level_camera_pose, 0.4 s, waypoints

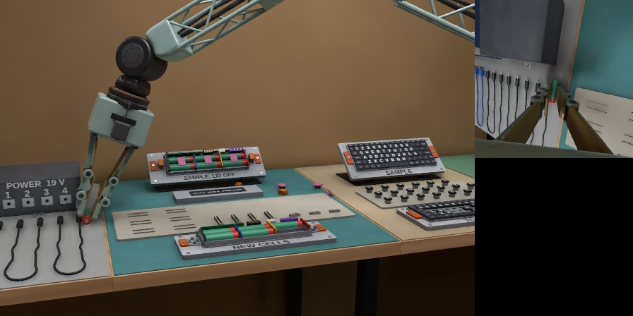R -321 391 1148, -36 93 -11, 89 37 26, 17. Base. Camera 421, 0 24 97, 100 0 0
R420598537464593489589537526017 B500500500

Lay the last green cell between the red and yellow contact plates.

R423591536466593488588536532010
